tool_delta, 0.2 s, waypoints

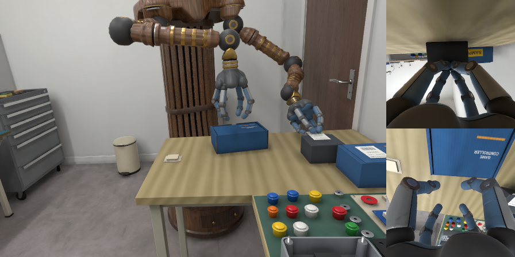R 140 261 963, 1 100 -7, 81 -5 -59, 76, tips 0 -48 179, 47 0 179, 0 48 179, -48 0 179. L 473 362 962, 5 42 -91, 73 60 32, 9, tips 0 13 180, 12 0 180, -1 -16 179, -14 -1 180. Base. Camera 440, -2 31 95, 100 8 0

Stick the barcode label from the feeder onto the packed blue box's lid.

R501500499500500501504t500523500i488500502m500526502r474500502 L500500501500500500491t500473482i463500471m501536474r539501473 B500500500
